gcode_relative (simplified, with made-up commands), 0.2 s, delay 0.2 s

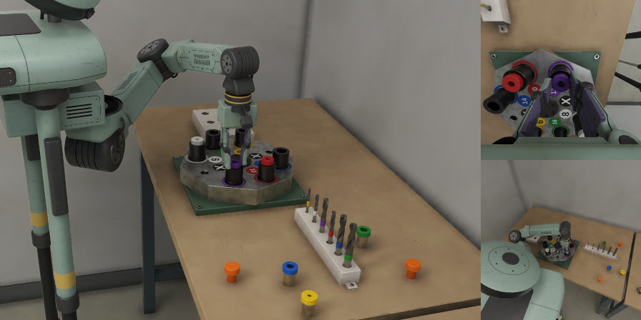R 542 -107 127, 0 0 -100, -98 19 0, 31. Base. Camera -100 -1281 787, 44 78 -44, 88 -46 5

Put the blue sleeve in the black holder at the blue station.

G91 G1 X0.0 Y0.0 Z2.1 A0.0 B0.0 C0.0 S44.7
